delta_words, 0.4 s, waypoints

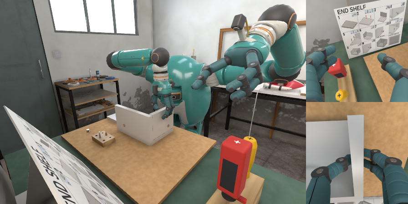R 32 270 632, 2 100 -3, 75 -4 -66, 12, tips 0 -15 145, 12 14 146, -12 14 146. L 125 80 326, -72 55 -42, -46 8 89, 80, tips 0 49 146, 12 -48 147, -12 -48 147. Base. Camera 391, -1 32 95, 100 3 0

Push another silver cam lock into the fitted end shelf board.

R right 0 tipaway 0 close 11t500529484i500478489m500478489 L right 26 down 18 near 67 tipaway 2 ccw 15 tipleft 5 open 1t500501500i500500499m500499499 B500500500
